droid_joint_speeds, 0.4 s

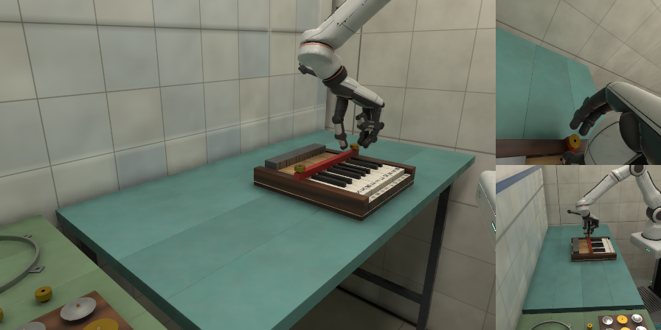R joints 16 25 105 -60 91 112, 471 -258 93, -3 -3 -100, -76 -65 4, 40, tips 21 35 176, 34 96 178, 9 96 178, -14 57 94, -30 56 85. Torso joints 486. Base. Camera 346 758 350, 39 -86 -31, -91 -41 -1

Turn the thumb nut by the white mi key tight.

[0.00, 0.02, -0.02, -0.01, 0.02, -0.01, 0.80, 0.000, 0.016, 0.000, 0.000, -0.016, 0.001, 0.000, -0.015, 0.000, 0.000, 0.000, 0.005, -0.001, 0.000, 0.002, 0.000, 0.000, 0.000, 0.000]
